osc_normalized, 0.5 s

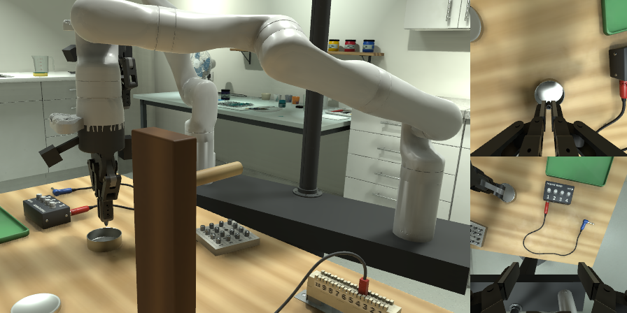R 495 -224 230, 0 0 -100, 0 -100 0, 85. L 639 -75 74, 0 0 -100, -41 -91 0, 8. Camera 1087 494 347, -81 -54 -25, -56 83 3

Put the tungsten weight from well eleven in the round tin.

[0.000, 0.000, 0.000, 0.000, 0.000, 0.000, -1.00, 0.010, -0.006, -0.021, 0.000, 0.000, 0.000, 1.00]
